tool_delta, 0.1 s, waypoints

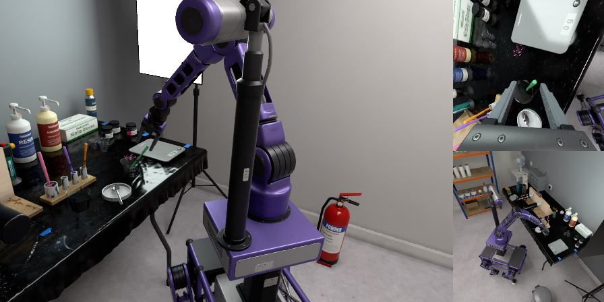R -289 550 1173, -39 87 29, 88 45 -16, 50. Camera 1444, 3 43 90, 100 -7 0

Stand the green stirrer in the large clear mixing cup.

R505501487499501499500
